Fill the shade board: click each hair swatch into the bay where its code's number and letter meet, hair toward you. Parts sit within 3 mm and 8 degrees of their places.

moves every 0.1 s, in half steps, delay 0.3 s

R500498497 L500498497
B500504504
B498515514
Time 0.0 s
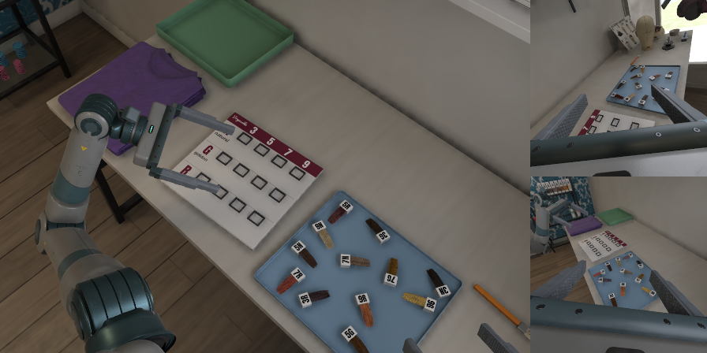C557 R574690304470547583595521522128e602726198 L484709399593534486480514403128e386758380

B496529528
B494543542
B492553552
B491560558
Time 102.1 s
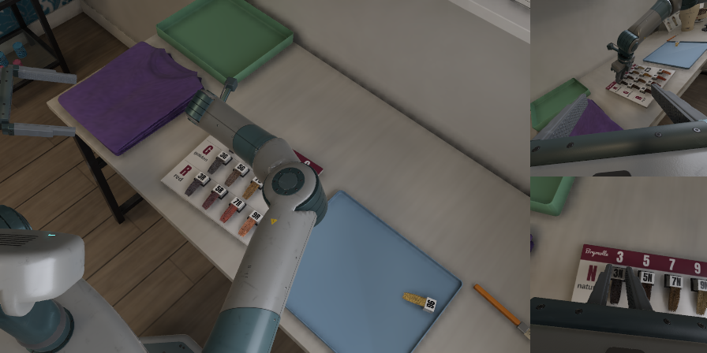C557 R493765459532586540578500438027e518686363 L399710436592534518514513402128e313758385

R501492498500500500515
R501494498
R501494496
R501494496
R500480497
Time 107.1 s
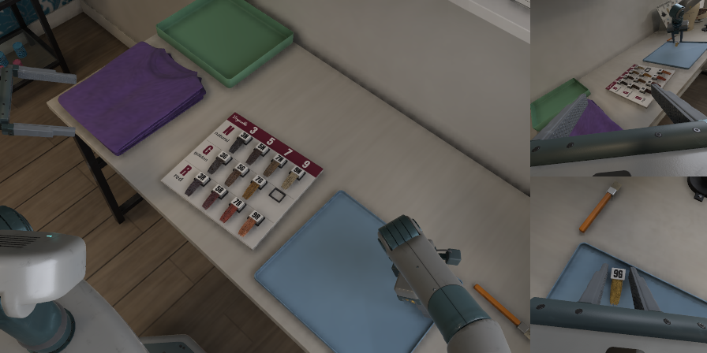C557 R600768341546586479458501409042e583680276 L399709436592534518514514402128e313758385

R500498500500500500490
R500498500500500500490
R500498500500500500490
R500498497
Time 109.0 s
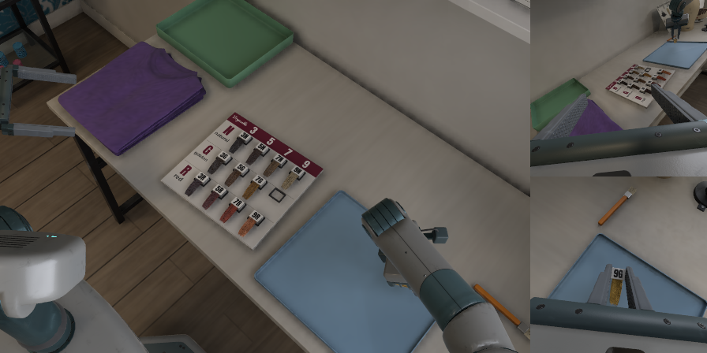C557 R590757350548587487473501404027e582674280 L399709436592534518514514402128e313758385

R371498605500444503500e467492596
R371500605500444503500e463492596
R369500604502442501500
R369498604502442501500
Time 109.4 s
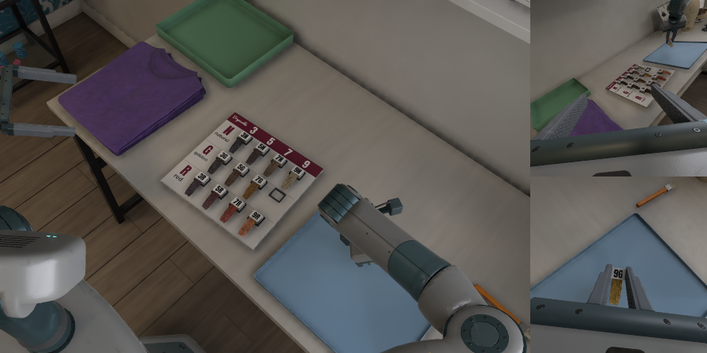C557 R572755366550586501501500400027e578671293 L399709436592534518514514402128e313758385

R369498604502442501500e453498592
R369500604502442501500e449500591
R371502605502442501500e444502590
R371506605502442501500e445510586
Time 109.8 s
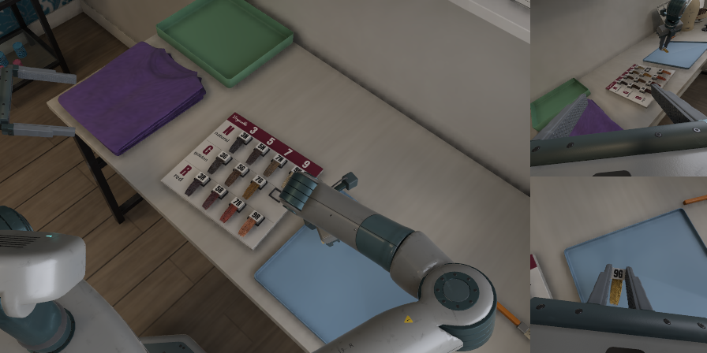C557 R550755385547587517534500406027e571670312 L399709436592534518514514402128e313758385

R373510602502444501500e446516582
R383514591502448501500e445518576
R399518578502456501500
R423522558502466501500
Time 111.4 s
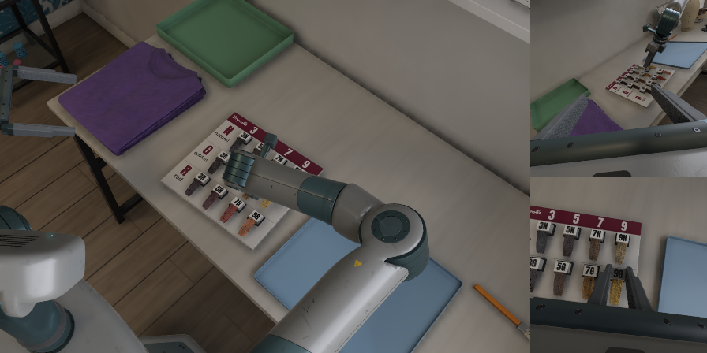C557 R514762414531587539578500438027e555676336 L399709436592534518514514402128e313758385

R500522497
R500522497
R501526496e494514508
R501528496
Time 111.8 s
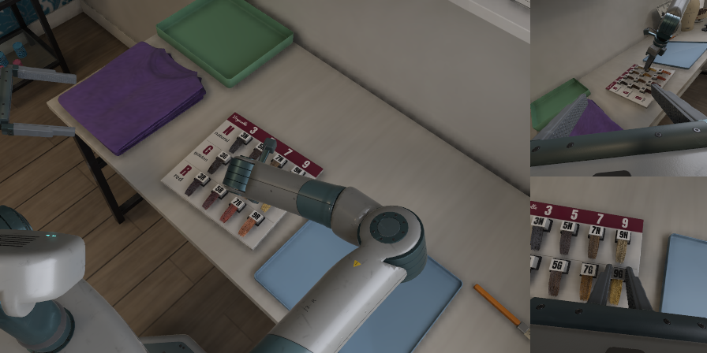C557 R515766414531586540579500438027e555678336 L399709436592534518514514402128e313758385

R501524496
R500510497
R500496497
R500494497
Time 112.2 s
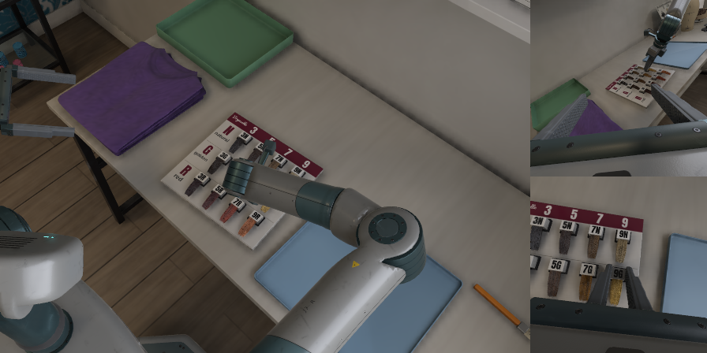C557 R515766414531586540578500438027e555678336 L399709435592534518514514402128e313758385

hold
hold
hold
hold
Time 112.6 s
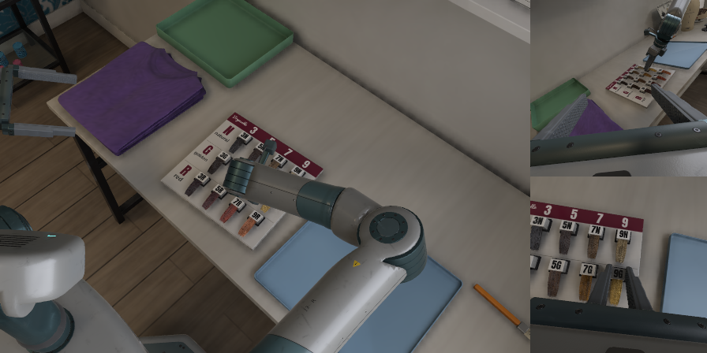C557 R515766414531586540578501438027e555678336 L399710436592534518514513402128e313758385

R500494497498500499518
R500496497
R500496497
R501494496
R501480496
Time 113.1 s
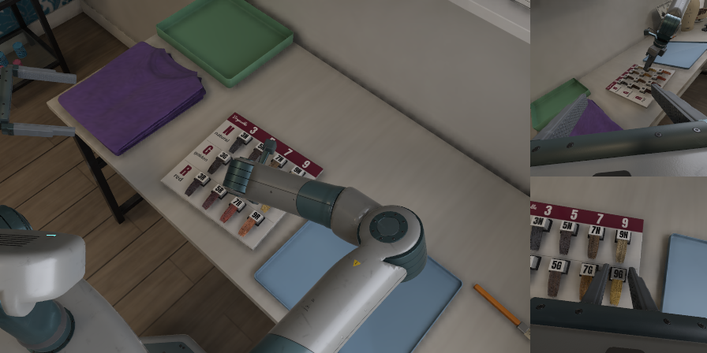C557 R515765414531586540578500438045e555678336 L399709436592534518514514402128e313758385

R501462496
R505442493
R512426489e509450477
R525418478e519446462
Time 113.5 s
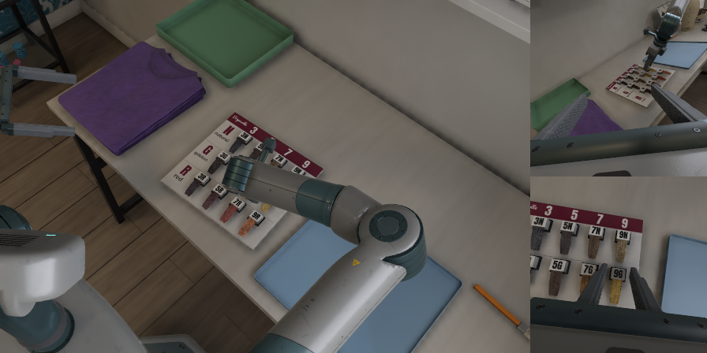C557 R515764414531586539578500438045e555677336 L399709436592534518514514402128e313758385

R538414470e524440451
R551416458
R563418449
R570424442
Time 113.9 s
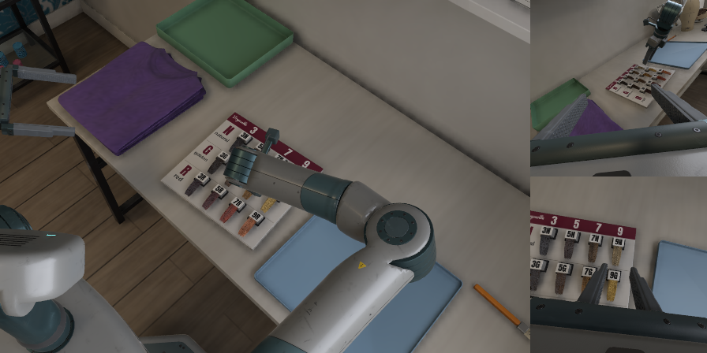C557 R517754412532586540579500438045e556670333 L399709436592534518514514402128e313758385

R571432440
R565442445e540470418
R558454452e534476426
R542466464e523482446
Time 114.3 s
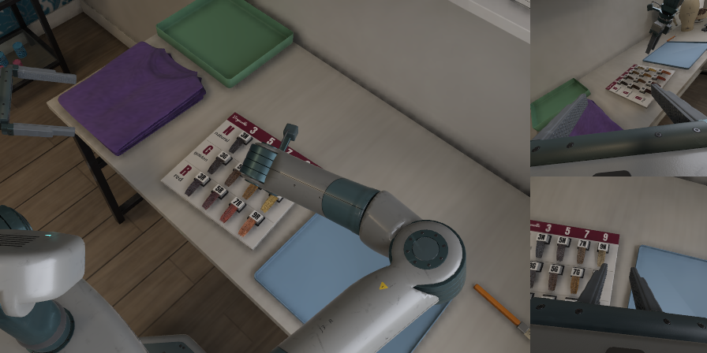C557 R526741405531586540579500438045e562662322 L399709436592534518514514402128e313758385

R531476473e515486461
R519486484e507492480
hold
hold
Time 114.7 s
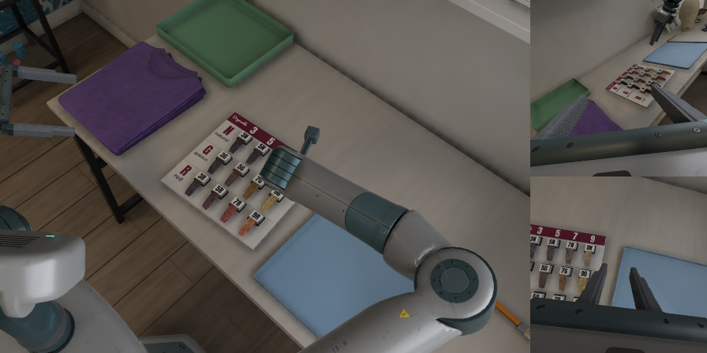C557 R534734398531586540579500438045e568658310 L399709436592534518514514402128e313758385

hold
hold
hold
hold
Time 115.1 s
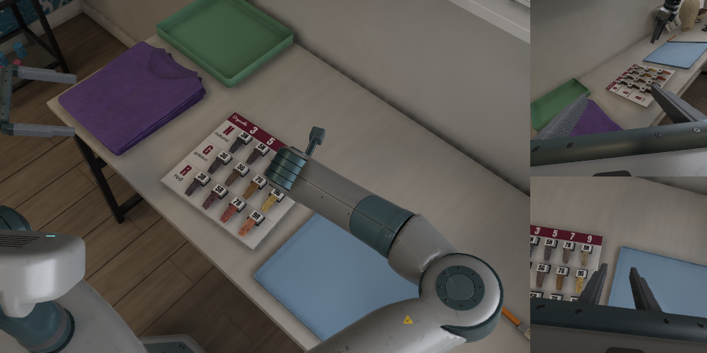C557 R536733397531586539579500438045e569657307 L399709436592534518514514402128e313758385

hold
hold
hold
hold
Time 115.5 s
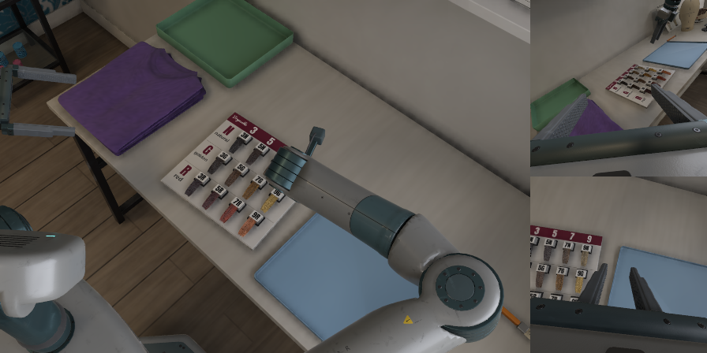C557 R536733397531586539578500438045e569657307 L399709436592534518514514402128e313758385

hold
hold
hold
hold
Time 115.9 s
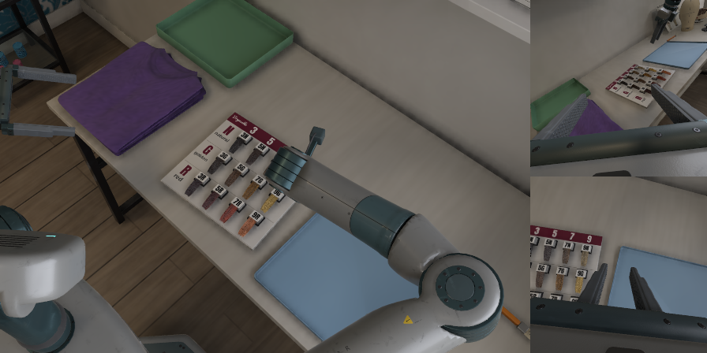C557 R536733397532586539578500438045e569657307 L399709436592534518514514402128e313758385

done
